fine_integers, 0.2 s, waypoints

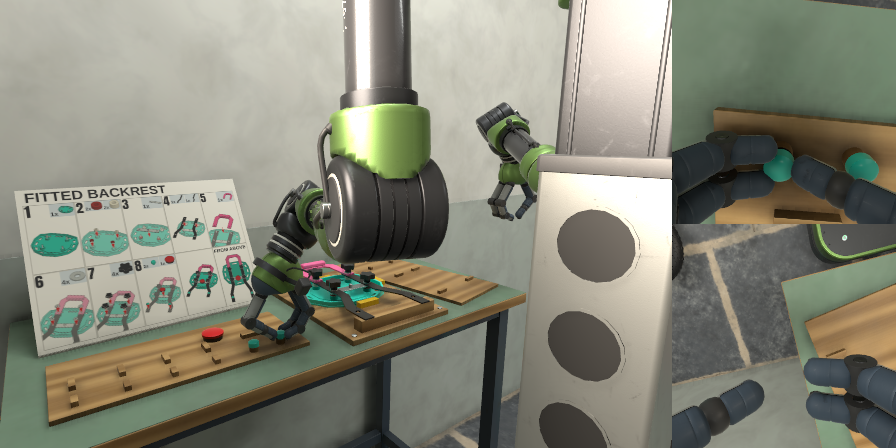R 307 -425 167, 0 0 -100, 15 99 0, 23, tips 0 -20 129, 12 20 131, -12 20 131. L 341 194 17, 0 0 -100, -1 100 0, 8, tips 0 13 129, 12 -13 130, -12 -12 130. Base. Camera -286 511 355, 81 -56 -19, -57 -82 0
30698,-42507,16750,2338,31305,-72,2346,0,-2045,12912,1152,2010,13094,-1151,2012,13079,34105,19407,1709,-111,31407,28,819,0,1273,12878,1152,-1265,13014,-1151,-1247,13034,0,0,0

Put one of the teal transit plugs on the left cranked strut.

30709,-42509,16745,2338,31300,-72,2314,0,-2035,12902,1151,1942,13092,-1151,1944,13077,34065,19262,2501,-46,31411,31,0,0,845,12668,1151,-948,12867,-1152,-836,12822,-1,13,-1
